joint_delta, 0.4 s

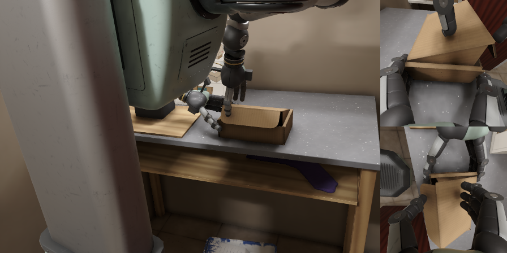R joints 81 3 -101 78 -64 -13 149, 543 94 118, 16 17 -97, 96 22 20, 69, tips 0 -44 145, 23 43 146, 0 42 147, -23 43 146. L joints 58 43 -103 67 -8 40 137, 578 142 42, 16 -86 -48, -98 -18 -1, 126, tips 0 76 144, 23 -73 146, 0 -75 145, -23 -73 146. Torso joints 839. Base. Camera -403 -446 594, 71 54 -45, 56 -82 -9

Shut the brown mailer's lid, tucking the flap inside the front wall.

R502492499473512497479501t500500500i500501500m500499500r500500500 L500498500495498503503492t500472508i500512504m500517505r500519505 B500500500
